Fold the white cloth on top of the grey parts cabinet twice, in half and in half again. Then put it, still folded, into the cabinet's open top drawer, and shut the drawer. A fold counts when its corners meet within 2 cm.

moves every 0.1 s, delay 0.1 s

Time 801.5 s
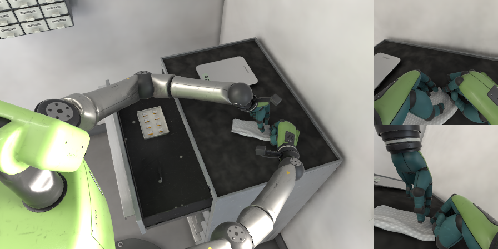C554 R582720399484575565537444574000t521544580i517547624m506543574r490540566l478538560e529676288 L573716401527591468451484414018t515476624i516430625m507457574r490460566l479461560e467686420

Ri499501500 L493496495503518500500t500512500i499488500
L494499498503519500500
L495501502503519500500
L497502504504518499500i500499500e490494508
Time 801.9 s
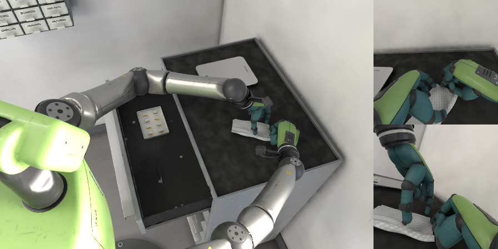C554 R582719399484575565537444574000t521544580i517546624m506543574r490540566l478538560e529676289 L570715399518593467430488430038t515490624i515417625m506457574r490460566l479461560e463685423

L497503505504517498500
L497504505504517497500
Ri499502501 L498506504503515497500
L499506503502512497500
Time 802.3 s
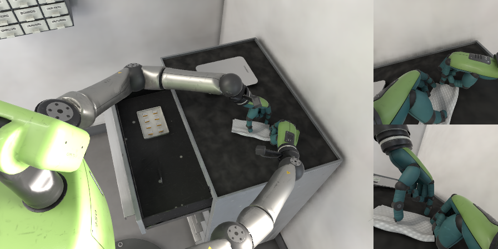C554 R582719399484575565537444574000t521544580i517546624m506543574r490540566l478538560e529676289 L569717401512594469414495450039t515490624i515416625m506457574r490460566l479461560e459683426

L499506502501507497500
L500505501
L500503499
L500502500500500500500
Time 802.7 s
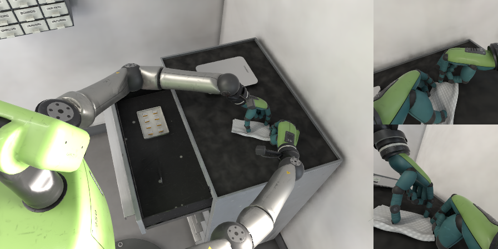C554 R582719399484575565537444574000t521544580i517547624m506543574r490540566l478538560e529676288 L569719402512594469409498458039t515490624i515416625m506457574r490460566l479461560e456684427

L500501500
Ri499502500
hold
L500501500499500502500
Ri499503501 L500501500499500503500
R500501501i499504501 Li500501500
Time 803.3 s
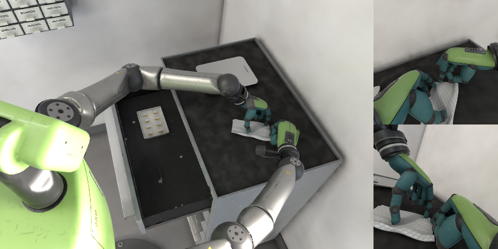C554 R582719399484575565537444574000t521544580i517547624m506543574r490540566l478538560e529676288 L569719401512594469409497458039t515490624i515416625m506457574r490460566l479461560e456684427

R501501502 L500501500
R501501503i499502501 L500501500499500501500
R501501503i499503501
R501500503
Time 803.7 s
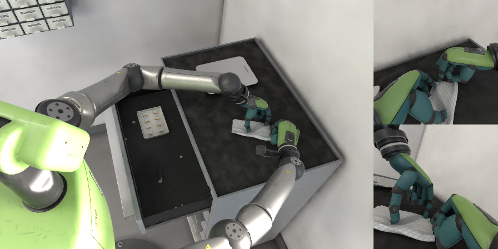C554 R582719400484575565537444574000t521544580i517548625m506543574r490540566l478538560e528676290 L569719401510594468409496458039t515490624i515415625m506457574r490460566l479461560e457684427

R501500503
Ri500499500 Li500502500
hold
hold
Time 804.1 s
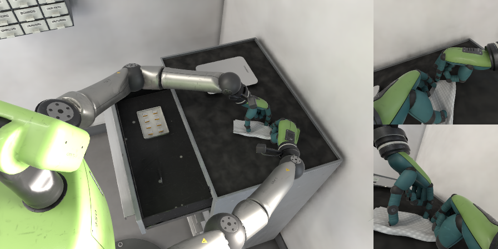C554 R582719401484575565537444574000t521544580i517550625m506543574r490540566l478538560e526676294 L569719401510594468409495458039t515490624i515416625m506457574r490460566l479461560e457684427

Ri500498499
R501496500 L500498500501501501500
R502488499i500498499 L500492499503501501500
R505480494i500498499 L501489498507502502500
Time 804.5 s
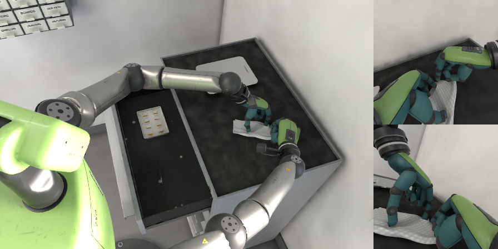C554 R583718401484575564537444574000t521544580i517548624m506543574r490540566l478538560e526676293 L569718402509595469409495459039t515490624i515417625m506457574r490460566l479461560e457684427

R510474486499499500500i500498499 L501491497512504503500i500499500
R510478485i500498500 L501496498511504503500
R505489492 L501498500506502502500
hold
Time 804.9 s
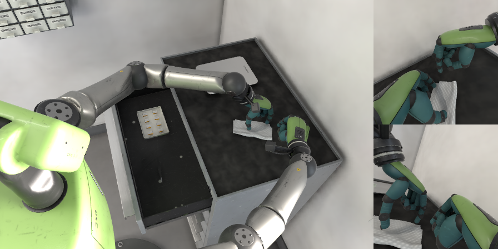C554 R586709396484575564536444575000t521544580i517546624m506543574r490540566l478538560e533669285 L569715401504598482407497462039t515490624i515416625m506457574r490460566l479461560e461681426

Ri500502501
hold
R501497489499499500500 L500498499504501501500t500495500i500506500
R503491470497496500500 L500496497510503502500t500489500i500511500
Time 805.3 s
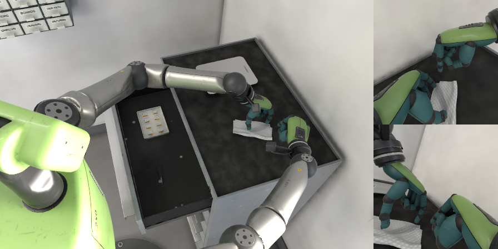C554 R586709395484576563536445575000t521544580i518548624m506543574r490540566l478538560e533668285 L569715401504599484407497462039t515490624i515416625m506457574r490460566l479461560e462681426

R506486454496494499500 L500495495515505504500t500496500i500504500r500500499
R504485450496493499500e517483450 L500495495517505505500i500501500r499500500
R503485451496494500500 L499495496517505505500t500498500i500503500r499500500
R503485452496494500500 L499495496517506504500i500504500r500500501
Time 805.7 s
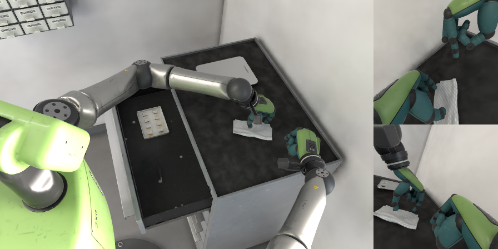C554 R588703376480579558529449581000t521544580i518548625m506543574r490540566l478538560e541662266 L569713400497600506405499469030t515485624i515423625m506457574r490460566l479461560e466678424

R503487456496494500500 L498496496512508503500t500496500r501500500e507490499
R503489462497495500500 L497496497505511502500t500497500i500503500
R503492473498496500500 L496496499498514501500t501493499i501508499m500500498r500500497l500500498
L495496499493515501500t500499500i500501500m500500501r499500500l501500500
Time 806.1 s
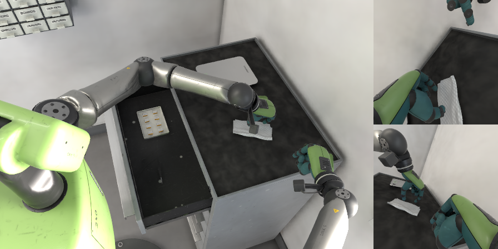C554 R589698358477582552523452585000t521544580i518548625m506543574r490540566l478538560e543655250 L568711399496598520402499483023t515480624i515428625m506457574r490460566l479461560e469674424

R500500498 L495497500491516500500i500497500r500500501l500500501
L495497500491516500500l500500501
R500500500 L495496500491516500500
L495497500491516500500
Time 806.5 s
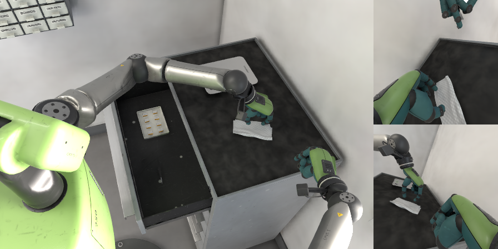C554 R589697356476582552522453585000t521544580i518548625m506543574r490540566l478538560e543654248 L565709398499600509400498507022t515479624i515427625m507457575r490460566l479461560e463674427

L496498501493512499500
L498499500
L500500500499501500500
L500500500
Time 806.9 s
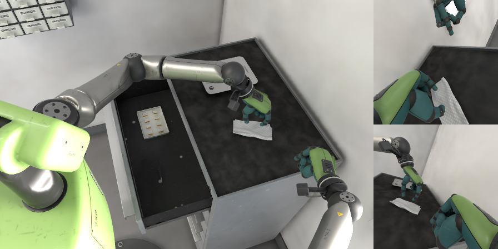C554 R589697356476582552522453585000t521544580i518548625m506543574r490540566l478538560e543654248 L564709398500600501402500521023t515479624i515427625m507457575r490460566l479461560e460675429

hold
L501504500
L502512499500498500500
L503518499
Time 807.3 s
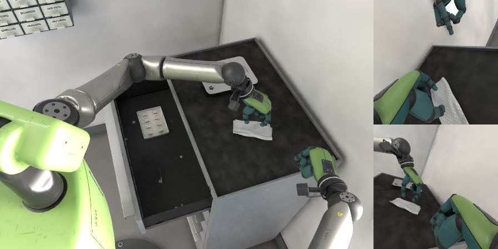C554 R589697356476582552522453585000t521544580i518548625m506543574r490540566l478538560e543654248 L564710398500600501402500521023t515479624i515427625m507457575r490460566l479461560e460675429

L503520499500498500500
L502517499
L500513499
L500508499
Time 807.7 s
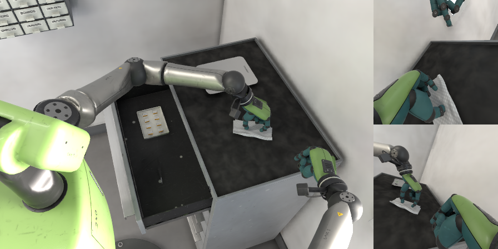C554 R589697356476582552522453585000t521544580i518548625m506543574r490540566l478538560e543654248 L565718397500600501402500518023t515479624i515427625m507457575r490460566l479461560e460678427

hold
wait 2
Lt500494500i500504500
hold
Lt500494500
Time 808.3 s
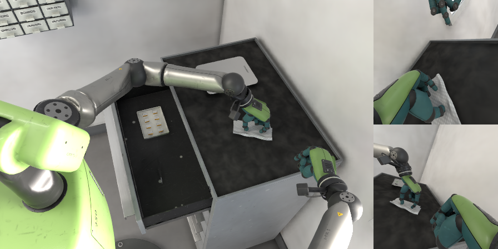C554 R589697356476582552522453585000t521544580i518548625m506543574r490540566l478538560e543654248 L565719397500600501402500518022t515479624i515428625m507457575r490460566l479461560e460679427

Lt500495500i500504500
Lt500496500
Lt500496500i500504500
Lt500496500i500504500
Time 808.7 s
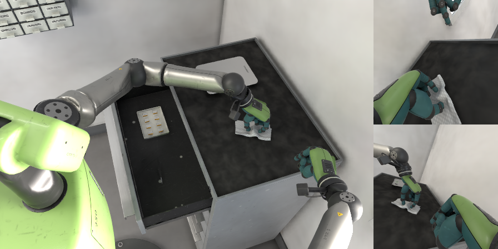C554 R589697356476582552522453585000t521544580i518548625m506543574r490540566l478538560e543654248 L566719397500600501402500518013t515472625i515432625m507457575r490460566l479461560e460679427

Lt500496500i500504500
Lt500495500i500504500
Lt500495500i500505500
Lt500495500i500505500
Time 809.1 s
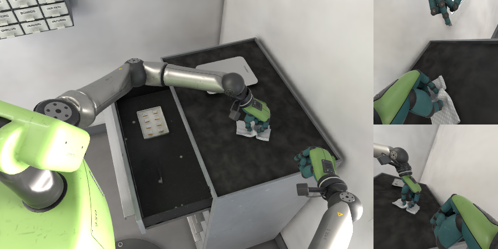C554 R589697356476582552522453585000t521544580i518548625m506543574r490540566l478538560e543654248 L566719397500600501402500518006t515468625i515436625m507457575r490460566l479461560e460679427

Lt500495500i500505500
Lt500495500i501505500
Lt500495500i501505500
L499500501t500494500i501506500
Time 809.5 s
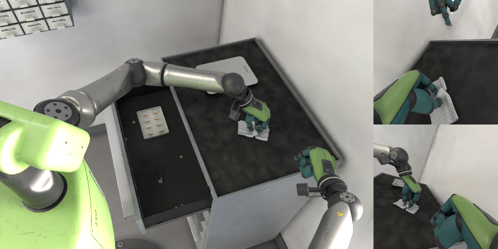C554 R589697356476582552522453585000t521544580i518548625m506543574r490540566l478538560e543654248 L566719397501600501402500518000t515462625i516441626m507457575r490460566l479461560e460679427

L499496501t500493500i501506500
L500490501500500496500t500493499i501507499
L502483500498500488500i501509498
L505478499497500484500t501490498i501508498m500500499e483499508
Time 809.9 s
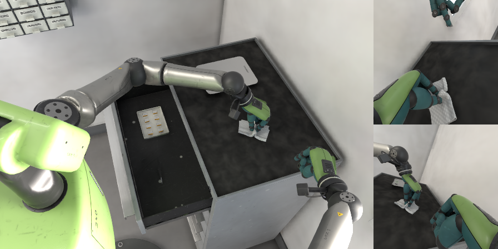C554 R589697356476582552522453585000t521544580i518548625m506543574r490540566l478538560e543654248 L566717397503600501402503518000t515460626i516443627m507457575r490460566l479461560e459679428

L510476498496500482500t501486496i502512496m500500498r500500498l500500499
L515476497496500482500t502481494i503516494m500500497r500500497l501500497
L517479496497500482500t501481494i502518494m500500497
L518485497497500482500m500500497r500500497l501499497
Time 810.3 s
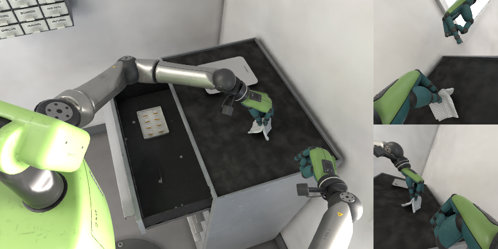C554 R589697356476582552522453585000t521544580i518548625m506543574r490540566l478538560e543654248 L571706396528596496406528517000t515458626i517442627m506456573r490460565l479461558e453679430

L517491497496500482500m500500497r500500497
L514498498496500483500i503518494m500500497r500500497l500500498
L511503498497500484500m500500497r500500497l500500498
L507504498498500489500m500500497l500500498
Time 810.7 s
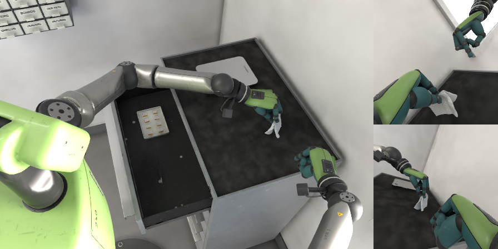C554 R589697356476582552522453585000t521544580i518548625m506543574r490540566l478538560e543654248 L579701395552585491417553515000t514459626i516444627m506456569r491460561l479460555e452685429

L503503499499500495500m500500497r500499497l500499498
Lm500500497l500499498
L500500500m500500497l500499498
Lr499499499
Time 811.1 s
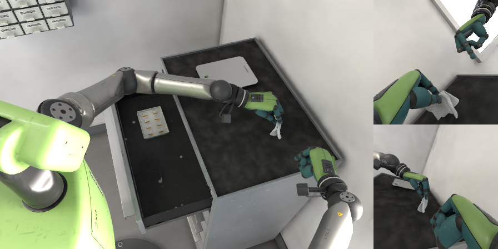C554 R589697356476582552522453585000t521544580i518548625m506543574r490540566l478538560e543654248 L581701394561579490423562514000t514459626i516443627m506456566r491459558l479459553e451689427

Lm500499498r499499499l500499499
hold
Lr500499499
hold
Lr500499499
hold
L500501500
L497507500
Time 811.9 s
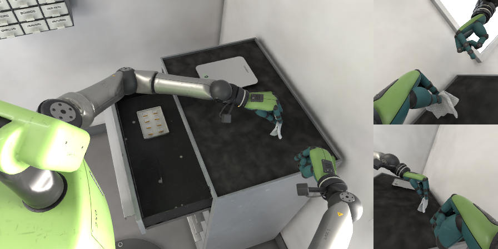C554 R589697356476582552522453585000t521544580i518548625m506543574r490540566l478538560e543654248 L581701394561579490423562514000t514459626i516443627m506455563r490457556l478458551e451689427

L493515501
L488517502
L484514503
L481509505
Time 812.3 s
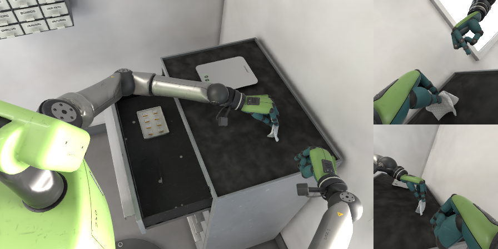C554 R589697356476582552522453585000t521544580i518548625m506543574r490540566l478538560e543654248 L578706395561579490423562514000t514459626i516443627m506455563r490457556l478458551e448691427

L479505505
L478504505
L479502505
L479503505
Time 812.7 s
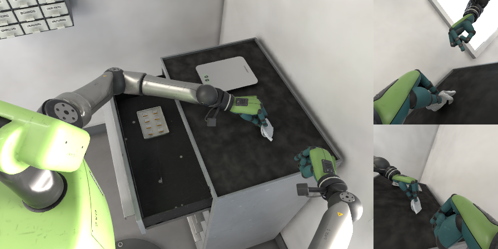C554 R589697356476582552522453585000t521544580i518548625m506543574r490540566l478538560e543654248 L569709397561579490423562514000t514459626i516443627m506455563r490457556l478458551e439692430

L479505504
L481507503500500501500
L484509502501500502500
L487509502501500502500
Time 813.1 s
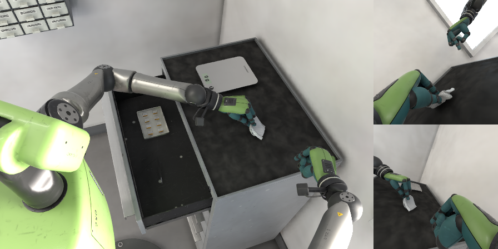C554 R589697356476582552522453585000t521544580i518548625m506543574r490540566l478538560e543654248 L560711398560579490422561514000t514459626i516443627m506455563r490457556l478458551e430690432

L488510502500500502500
L490509502500500503500
L494506501
L497503501
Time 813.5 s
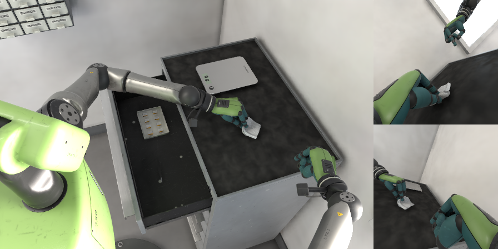C554 R589697356476582552522453585000t521544580i518548625m506543574r490540566l478538560e543654248 L554715399558581490420559515000t514459626i516443627m506455563r490457556l478458551e425689433

L498501501500500501500
hold
hold
hold
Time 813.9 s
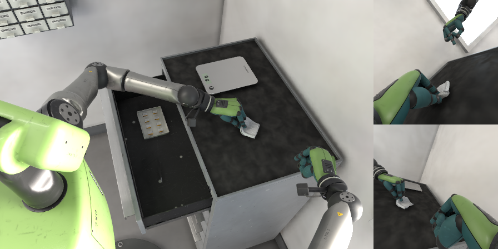C554 R589697356476582552522453585000t521544580i518548625m506543574r490540566l478538560e543654248 L553716400557582491419557515000t514459626i516443627m506455563r490457556l478458551e424689433

Lt502488496i502512496m500501501r500500501l501501501
Lt501505499i500498499m500502504r500503503l501502504
Lt501517499i499486499m500503508r500502506l500501505
Lt501521498i499481499m500501509l500502507
Lt500517499i499485499r500500503
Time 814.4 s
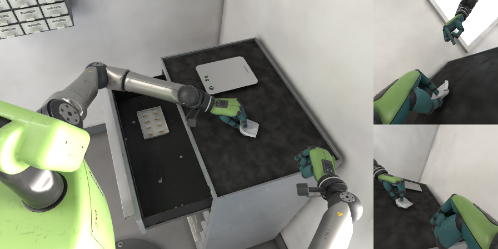C554 R589697356476582552522453585000t521544580i518548625m506543574r490540566l478538560e543654248 L554716400557582491419557515005t515467625i515436626m506458569r490460560l478460555e424689433

Lt500513499i500495499m500499504r500500502
L500502500t499512501r500500502
Lt499512501i500501500r500500502
L499501500r500500502
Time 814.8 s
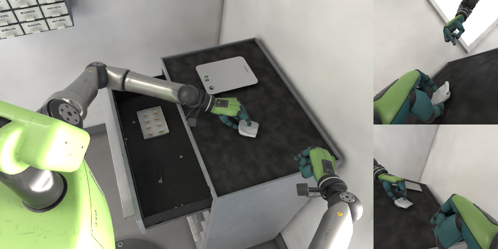C554 R589697356476582552522453585000t521544580i518548625m506543574r490540566l478538560e543654248 L554715399557582490420558515019t515475623i515426625m507457574r490460564l478461559e425689433

L498498500t499512501r500500502
L498493500501500505500
L498488501502500510500t500509501
L501484500503500514500t500501501
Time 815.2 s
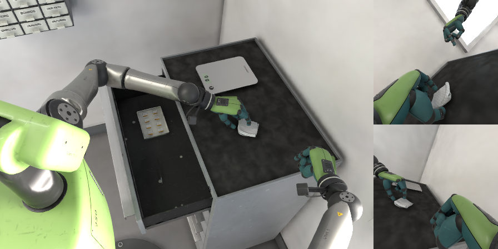C554 R589697356476582552522453585000t521544580i518548625m506543574r490540566l478538560e543654248 L553713399553585491417553515029t514486624i515427625m507457575r490460566l479461559e425687434

L504482499504500517500t501494500
L509484498504500518500t501493500e532485501
L511488498503500518500t500495500
L508491498502500512500t500497500
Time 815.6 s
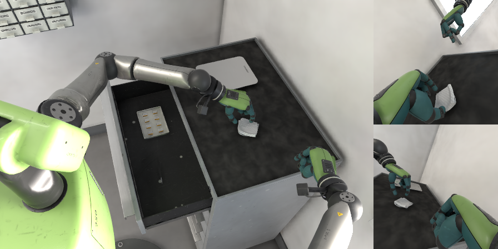C554 R589697356476582551522453585000t521544580i518548625m506543574r490540566l478538560e543654248 L555707399530595496406530517025t515481624i515427625m507457575r490460566l479461559e435679435

L503496499501501505500
hold
L500500500
hold
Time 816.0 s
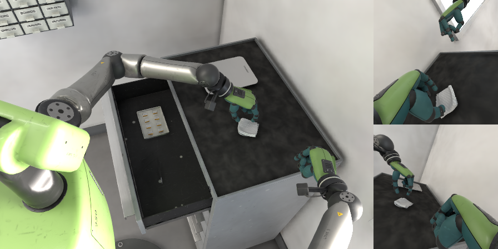C554 R589697356476582552522453585000t521544580i518548625m506543574r490540566l478538560e543654248 L556706399522597497404522518023t515479624i515427625m507457575r490460566l479461559e442678435

L504501497501499506500
L510501494502499513500
L514500491503500517500
L513500490504501517500
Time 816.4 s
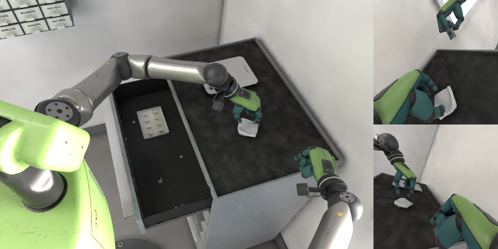C554 R589698356476582552522453585000t521544580i518548625m506543574r490540566l478538560e543654248 L558707397510600499402510518022t515479624i515427625m507457575r490460566l479461559e448677433

L513500490504500517500
L514502490504500517500
L513504492504500517500
L511507493503500518500
